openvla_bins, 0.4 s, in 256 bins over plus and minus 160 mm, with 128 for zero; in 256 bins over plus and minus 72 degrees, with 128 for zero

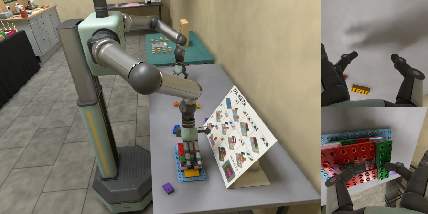R 136 224 956, 7 96 25, 4 25 -97, 36, tips 0 -27 129, 23 102 129, 0 27 131, -23 102 129. L 146 -186 1559, 6 82 57, 89 -31 35, 76, tips 0 48 145, 23 -102 129, 0 -46 146, -23 -101 131. Base. Camera 1558, -6 -82 -57

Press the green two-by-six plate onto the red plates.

128 122 119 136 128 128 69 128 128 128 128 128 128 128 126 128 128 128 128 128 128 128 128 128 128 154 128 128 128 128 128 128 128 128 128 128 128 128 128 128 128
